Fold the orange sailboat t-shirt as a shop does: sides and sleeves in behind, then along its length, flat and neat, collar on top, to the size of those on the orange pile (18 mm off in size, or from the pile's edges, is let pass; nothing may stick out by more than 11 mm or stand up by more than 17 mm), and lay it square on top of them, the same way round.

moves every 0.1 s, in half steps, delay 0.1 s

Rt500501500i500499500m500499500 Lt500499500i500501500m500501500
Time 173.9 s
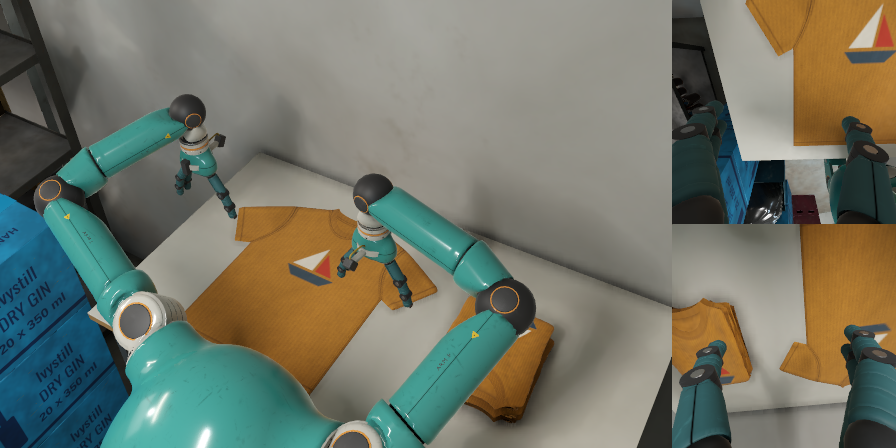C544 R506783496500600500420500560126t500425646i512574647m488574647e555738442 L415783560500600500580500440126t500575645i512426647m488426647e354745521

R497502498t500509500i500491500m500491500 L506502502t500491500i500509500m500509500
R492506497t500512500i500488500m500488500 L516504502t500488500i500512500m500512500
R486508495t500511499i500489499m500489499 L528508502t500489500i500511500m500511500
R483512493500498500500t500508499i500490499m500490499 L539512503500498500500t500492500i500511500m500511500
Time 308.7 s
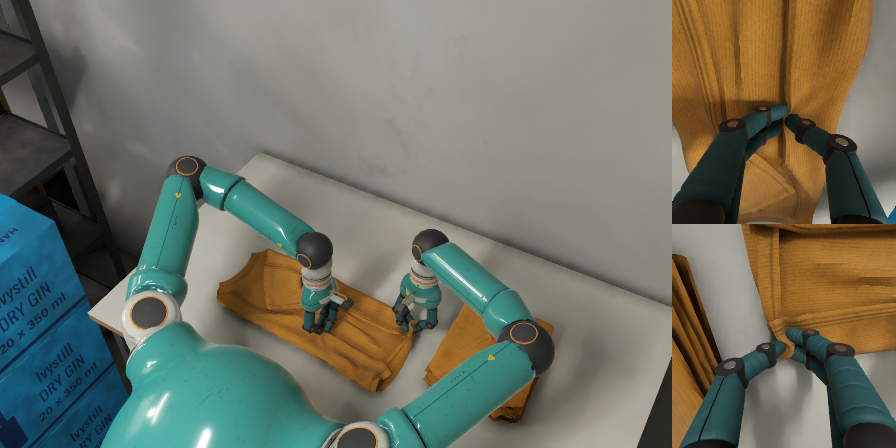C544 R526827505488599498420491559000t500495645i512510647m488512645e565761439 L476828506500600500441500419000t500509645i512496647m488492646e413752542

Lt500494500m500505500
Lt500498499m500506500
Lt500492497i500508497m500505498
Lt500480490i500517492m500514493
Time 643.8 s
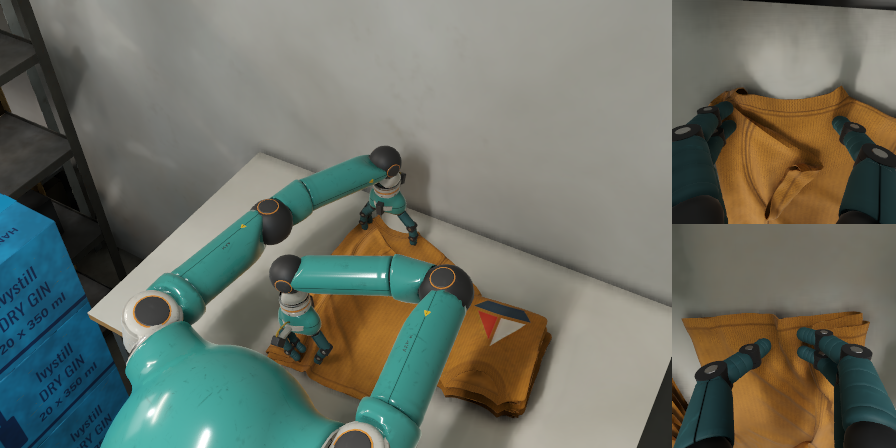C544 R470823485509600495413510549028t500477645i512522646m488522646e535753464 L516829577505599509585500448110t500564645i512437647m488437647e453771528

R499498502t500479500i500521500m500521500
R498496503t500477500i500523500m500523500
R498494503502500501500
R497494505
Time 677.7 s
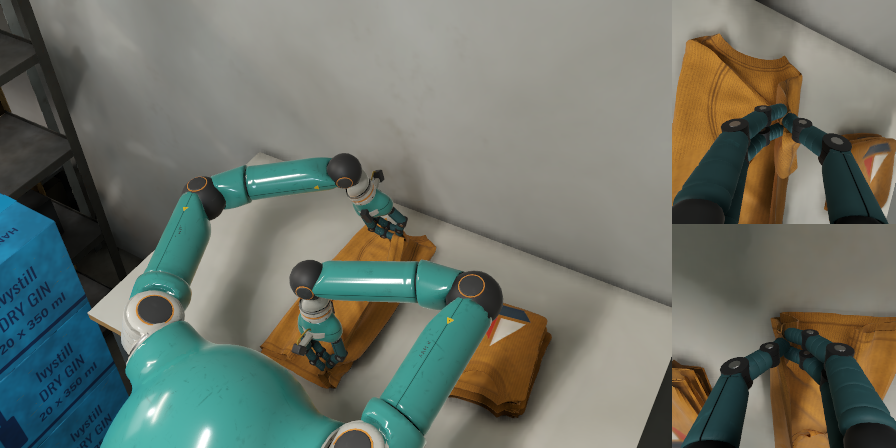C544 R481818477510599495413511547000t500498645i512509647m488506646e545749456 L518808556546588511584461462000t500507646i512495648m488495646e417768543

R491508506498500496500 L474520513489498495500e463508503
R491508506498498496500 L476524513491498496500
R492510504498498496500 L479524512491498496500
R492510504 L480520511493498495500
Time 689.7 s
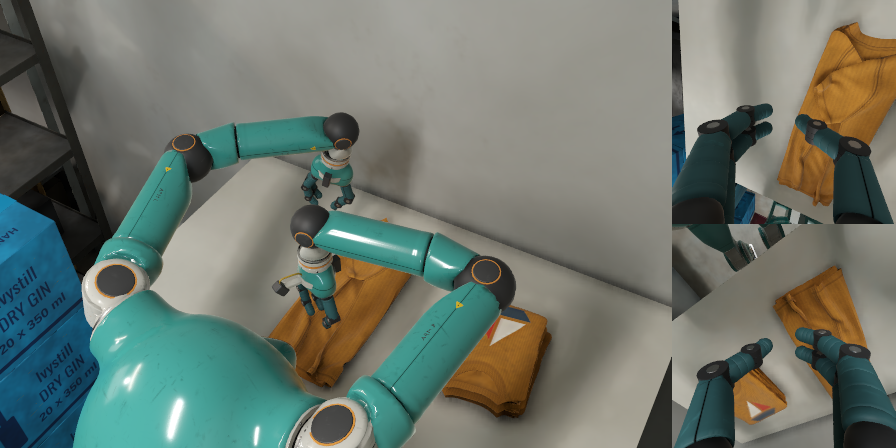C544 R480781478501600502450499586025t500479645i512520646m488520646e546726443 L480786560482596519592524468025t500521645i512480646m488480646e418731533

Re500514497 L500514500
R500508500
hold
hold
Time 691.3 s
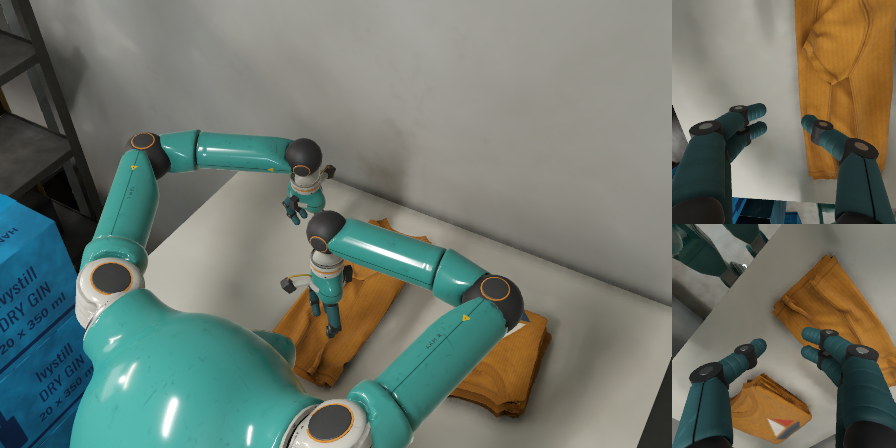C544 R482787478493600500473498596038t500472645i512527646m488527646e549732438 L471791545498598521570517431038t500528645i512473646m488473647e398730533

R504514501499518504500 L477508467498532496500
R504514501499518504500 L477510467498532496500
R503514500499518504500 L479510468499532494500
R502514501499518504500 L479510468499532494500
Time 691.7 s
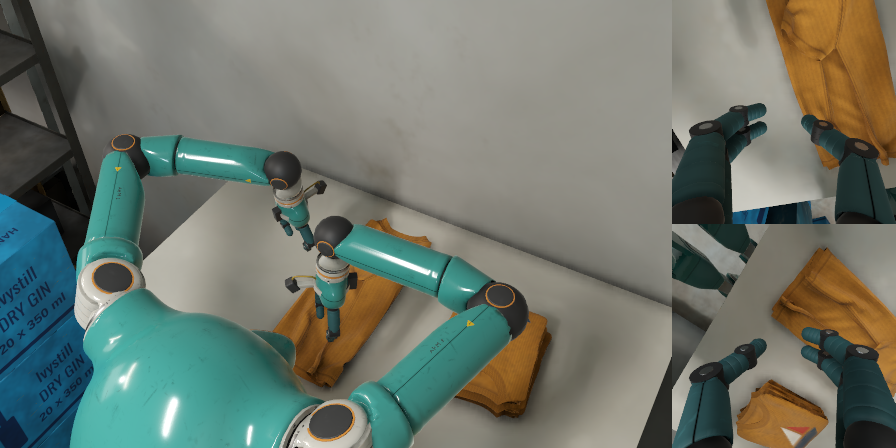C544 R483790478490599501486498599038t500472645i512527646m488527646e551734436 L466793538507598520552514416038t500528645i512473646m488473647e388731533

R502514501499518504500 L479510468497532493500
R502514501499518504500 L480512469497532493500
R500516500500518503500 L480512469498530496500
R501516498500516503500 L480514469498528496500
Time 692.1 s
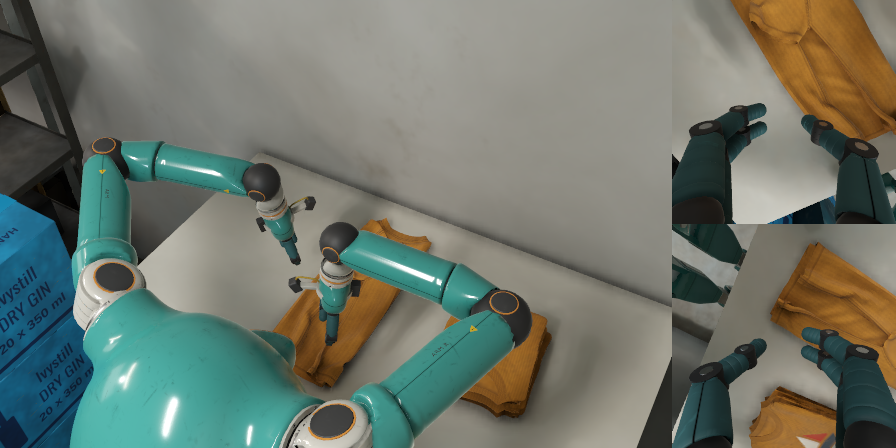C544 R483794478487599502502498600038t500472645i512527646m488527646e552737435 L461796530516597516528511405038t500528645i512473646m488473647e377731531

R501516498502516504500 L481514467497526498500
R500516500502516504500 L483514466498524499500
R498516499502514504500 L485512462498524499500
R497516500502514504500 L485514462498524499500
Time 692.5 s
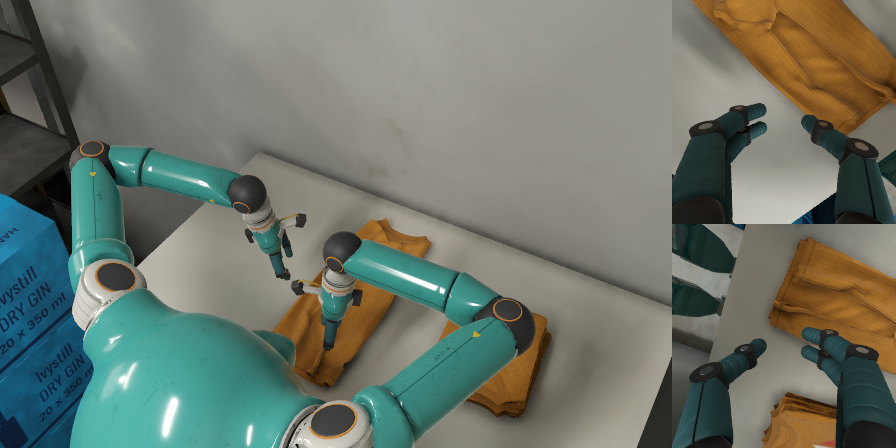C544 R483798478484599505513497599038t500472645i512527646m488527646e554740433 L457799522521597511510509401038t500528645i512473646m488473647e372732530

R499516502500514503500 L485516462498524499500
R499518502500516503500 L485518462497524500500
R497518500502516504500 L488518462497524500500
R496518499502514504500 L489518463498524499500
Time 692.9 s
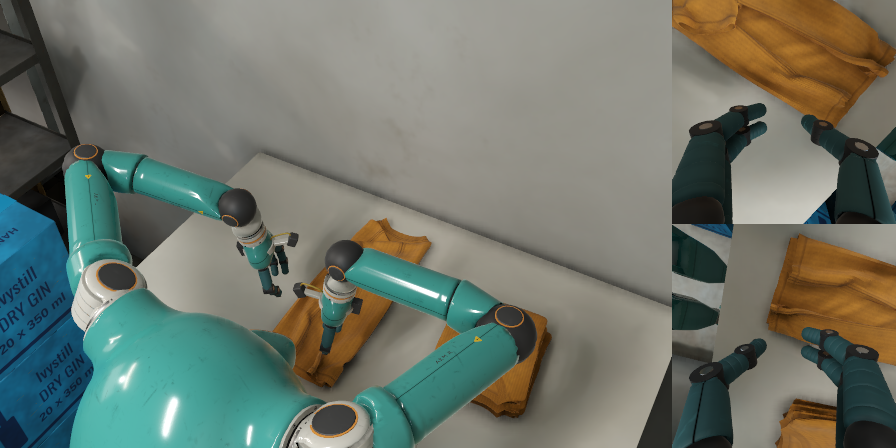C544 R483801478483598507523497597038t500472645i512527646m488527646e554743432 L454803515522597506494508400038t500528645i512473646m488473647e370733529

R497518500502514504500 L489518463498524499500
R497520500502514504500 L491518467497524500500e496502499
R497522500500516503500 L492520470496524499500e498502499
R497522500500516503500 L495520472497524498500
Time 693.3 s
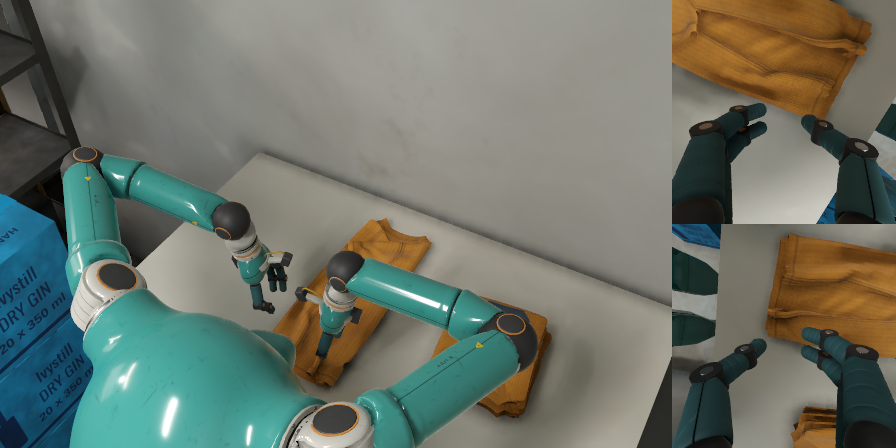C544 R482805479481598511534496594038t500472645i512527646m488527646e555746431 L452806507524597501476507403038t500528645i512473646m488473647e368734529

R496524499502514504500 L496524475498524499500
R497520500502514504500e502510494 L498520479498522499500
R497524500500512503500 L498522482498518499500
R497526500502508501500 L498524486500512500500
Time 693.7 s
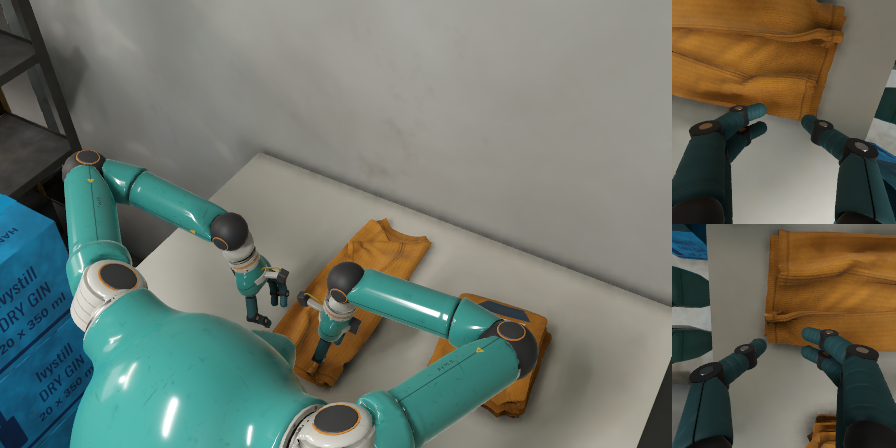C544 R481811479480597514545496589038t500472645i512527646m488527646e555750430 L452812502525597495459506409038t500528645i512473646m488473647e369737529

R496530502 L496528488499508502500
R497530500501504498500 L499526487499506502500
R497528500 L500526490500506500500
R497526500500504500500 L500524493500506500500
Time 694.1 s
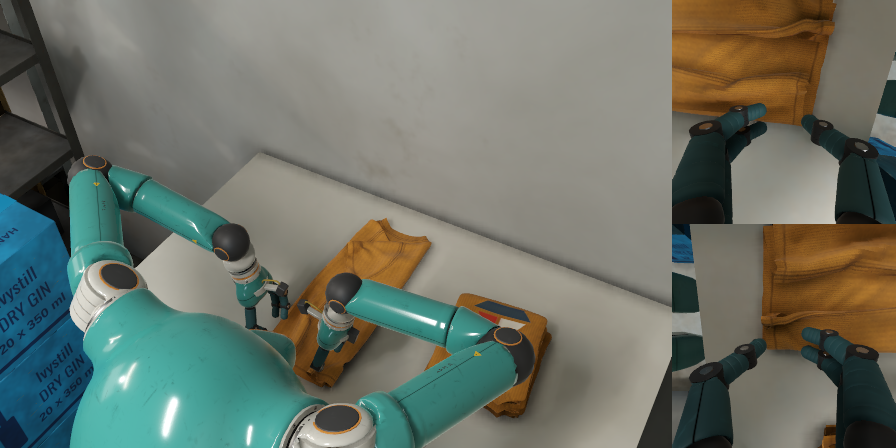C544 R481817479481597515547495588038t500472645i512527646m488527646e554754430 L451818499523597493454505411038t500528645i512473646m488473647e370741530

R497524500 L502520494
R499520502500502500500 L501518496500504500500
R499514502 L501514498
R499510502 L500508500500502500500
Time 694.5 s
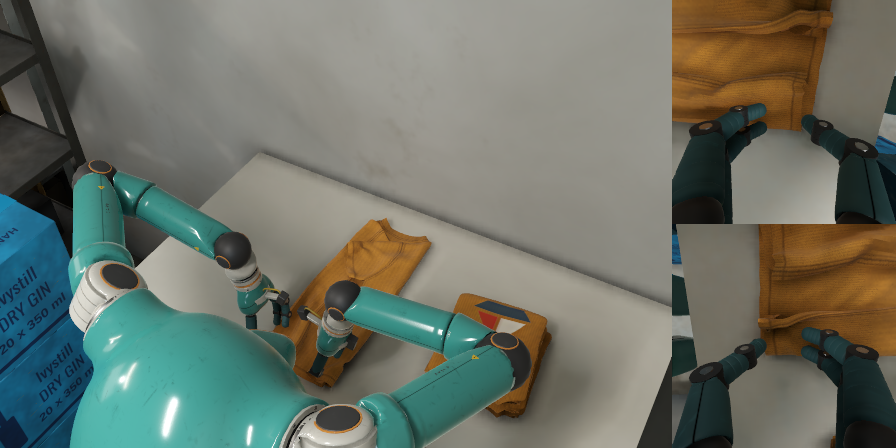C544 R480822479481597515549496587038t500472645i512527646m488527646e554757430 L451821498523597492451505413038t500528645i512473646m488473647e371743530

L500504500
hold
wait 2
R500502500 L500502500
R502504501 L500504503
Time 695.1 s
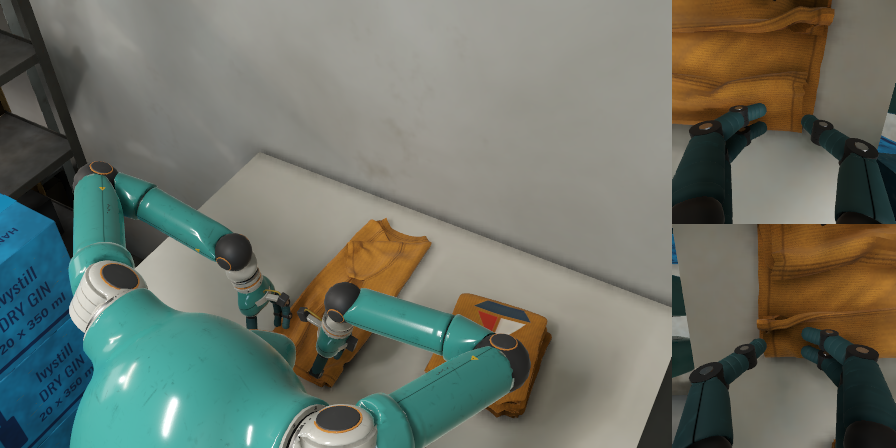C544 R480822479481597515549496587038t500472645i512527646m488527646e553758430 L451822498523597492451505413038t500528645i512473646m488473647e371744530

R503506502500502500500 L503506507
R504508505 L504508508
R504508505 L503510507
R502508504 L501510506498500499500
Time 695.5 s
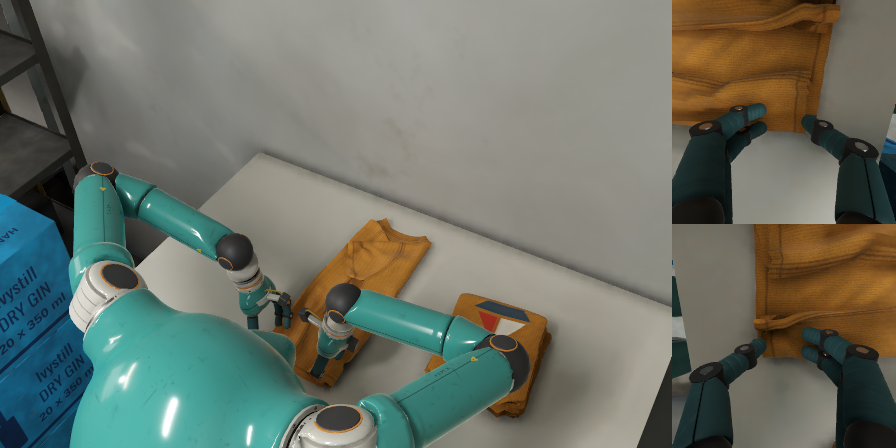C544 R481824480481597516550496587038t500472645i512527646m488527646e553758429 L452824499523597492451505413038t500528645i512473646m488473647e371745530

R500510503 L502510504
R502510501 L502510504
R502510501 L502508501
R502510501 L500508500
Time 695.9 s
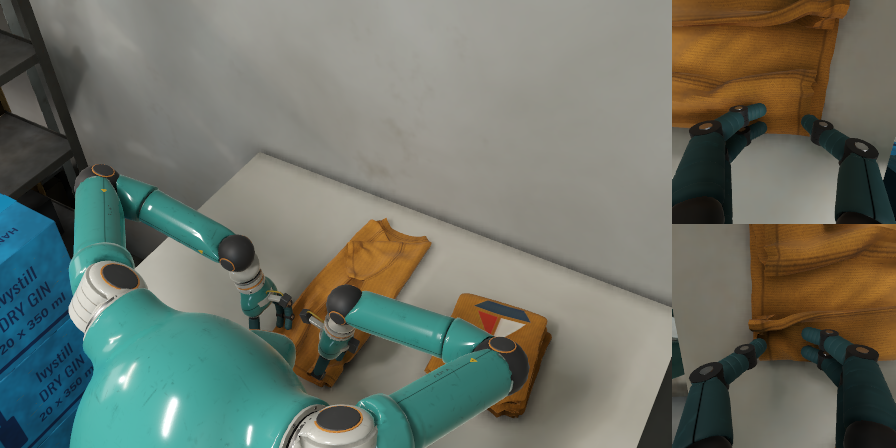C544 R481826480481597516550496587038t500472645i512527646m488527646e553760429 L452826500524597491451504413038t500528645i512473646m488473647e371746530

R500510500 L500510500
R500508500 L500510500
R500508500 L500510500
R500510500 L500510500
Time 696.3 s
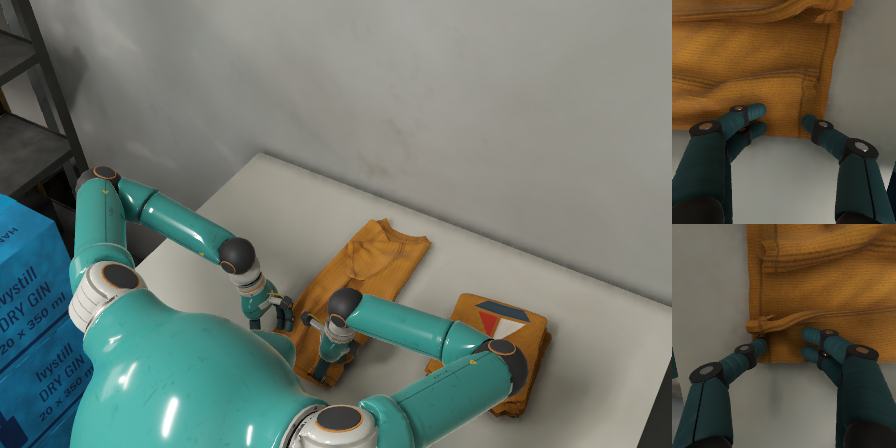C544 R481828481481597516550496587038t500472645i512527646m488527646e553761429 L452828500524597491451504413038t500528645i512473646m488473647e372747530

R500508500 L500508500
R500506500 L499508502
hold
Rm500500501
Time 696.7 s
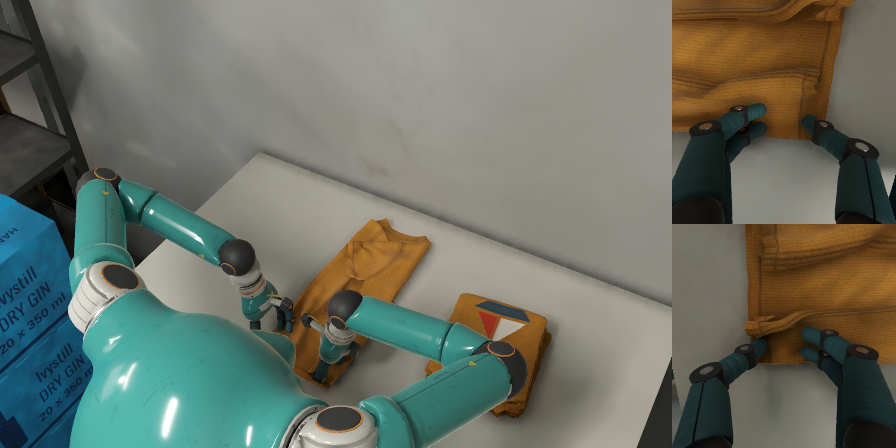C544 R481829481481597516550495587038t500472645i512527646m488527646e553762429 L453829500524597491451504413038t500528645i512473646m488473646e372748530

Lt500500501
Rt500500501 Lm500500501
Rt500503501i500496500m500497501 Lt500497501i500504501m500503501
Rt500504500m500496500 Lt500495500i500504500m500504500
Rt500505500i500496500m500495500 Lt500495500i500505500m500505500
R500506500t500506500i500496500m500495500 Lt500494500i500505500m500505500
Ri500496500 Lt500495500i500505500m500505500
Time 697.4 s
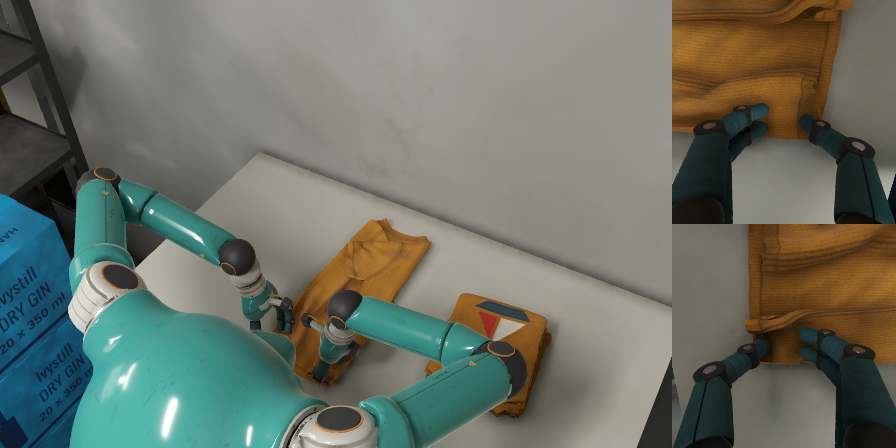C544 R481829481481597516550495587032t500475646i512524646m488525646e553762429 L453828500524597491451504413033t500525646i512476647m488474646e372748530

Rt500505500i500496500m500496500 Lt500495500i500505500m500505500
Rt500505500i500496500m500495500 Lt500495500i500505500
Rt500505500i500496500 Lt500495500i500505500m500505500
Rt500505500i500496500 L498508499499500502500t500495500i500505500
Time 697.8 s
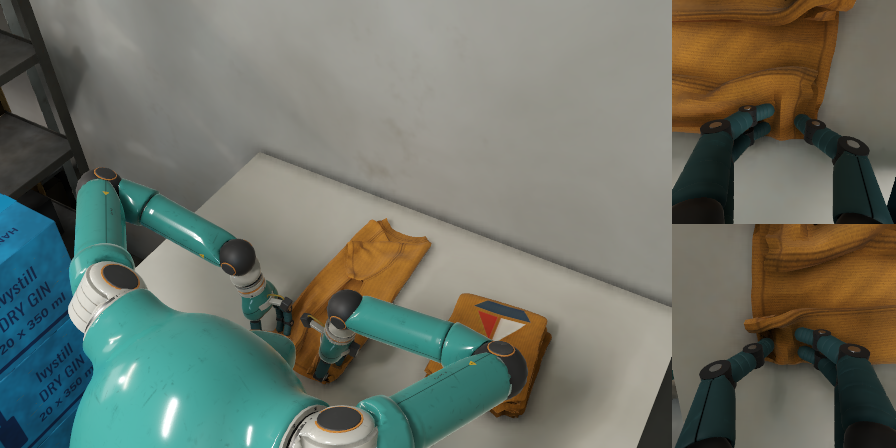C544 R481829481481597516550495587023t500481646i512519646m488523646e553762429 L453829500524597492451505413022t500519645i512482647m488478646e372748530

Rt500506500i500496500m500496500 Lt500495500i500505500m500504500
Ri500496500m500496500 Lt500495500i500505500m500504500
Rt500506499i500495500m500496500 Lt500495500i500506500
Rt500506499i500495500m500496500 Lt500495500i500506499m500504500
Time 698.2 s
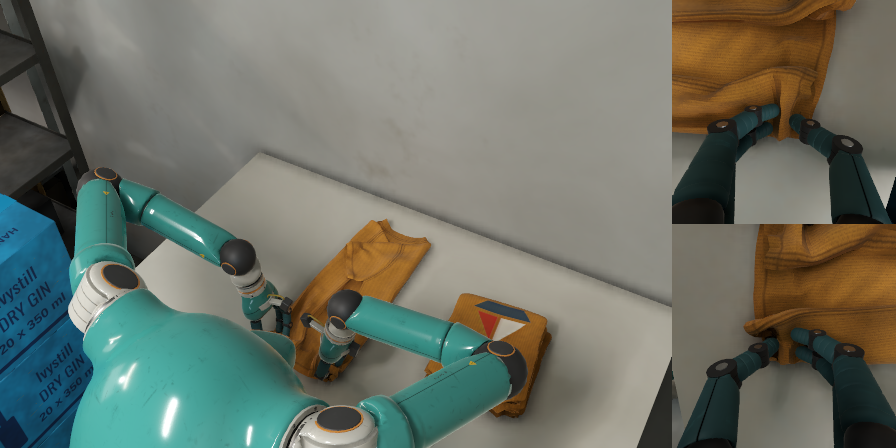C544 R481829481481597516550495587013t500487646i512515646m488520646e553762429 L453829500524597492450505413012t500513645i512488647m488481646e372748530

Ri500495500m500496500 Lt500495500i500506499
Rt500505500i500495500m500496500 Lt500495500i500506500m500504501
Ri500495500m500501501 Lt500499500i500506500m500499501
Rt500504500i500494499 Li500507499
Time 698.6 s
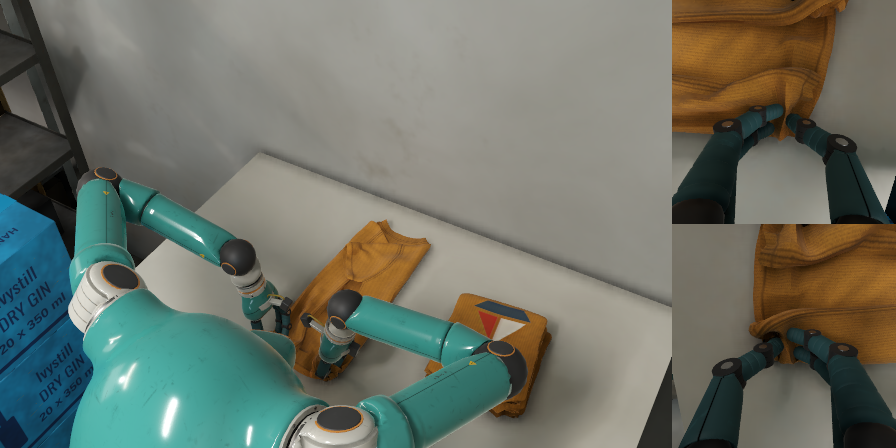C544 R481829481481597516550495587005t500492645i512511647m488518646e553762429 L453828500524597492450505413006t500510646i512491647m488482646e372748530

Rt500505500i500493499m500501500 Lt500498499m500501500
Rt500506500i500493499 Lt500487494i500511494m500509497
Rt500506497i500493497m500496499 L498508499t500476488i500519490m500517494
Rt500518490i500483492m500486496 Lt500470481i500525485m500523490
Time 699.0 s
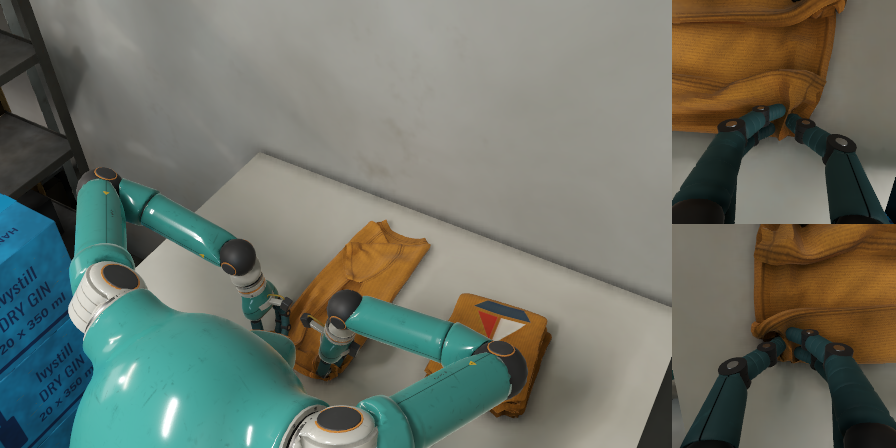C544 R481829481481597516550495587002t500495647i512510649m488519646e553762429 L453829500524597492451504413002t500508645i512493647m488485645e372748530

Rt500527482i500475487m500477492 Li500525486
Rt500529480i500472485m500476490
Rm500480491 Lm500519492
hold
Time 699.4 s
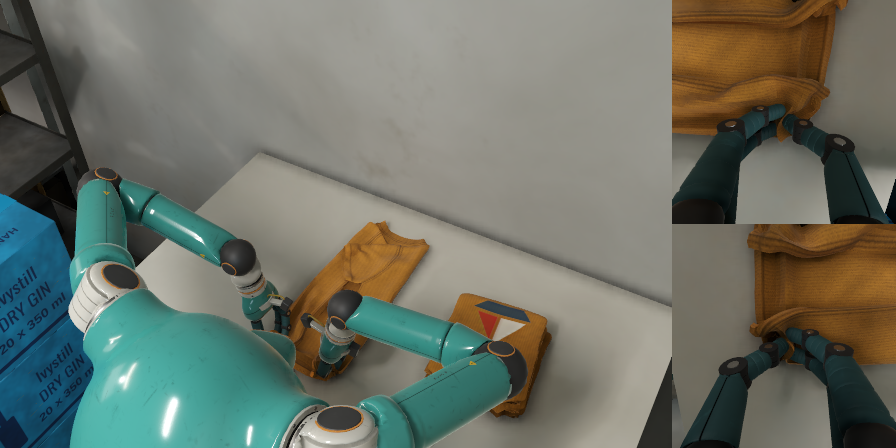C544 R481829481481597516550495587000t500498645i512510648m488511645e553762429 L453829500524597492451504413000t500506644i512493647m488487645e372748530

Lt500474483
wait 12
R500500500 L498502499
R500496500 L498498499
R500490500m500483492 L497492500
R502484501 L499486502
R503478502 L501480506
